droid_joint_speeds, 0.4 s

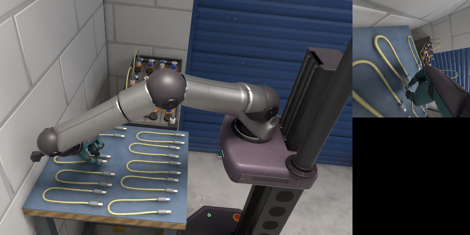R joints -28 70 -23 56 -12 88 90, 570 67 39, -51 -6 -86, 13 -99 -1, 2, tips 15 35 124, 16 60 125, 7 45 63, -10 42 56, -22 42 51. Torso joints 717. Base. Camera 331 764 792, -1 -79 -61, -99 -5 9

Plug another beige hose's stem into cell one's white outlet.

[-0.04, -0.68, -0.06, 0.61, -0.05, -0.56, -0.10, 1.00, 0.000, 0.000, 0.000, 0.000, 0.000, 0.000, 0.000, 0.000, 0.000, 0.000, 0.000, 0.000, 0.000, 0.000, 0.000, 0.000, 0.000, 0.000, 0.000]
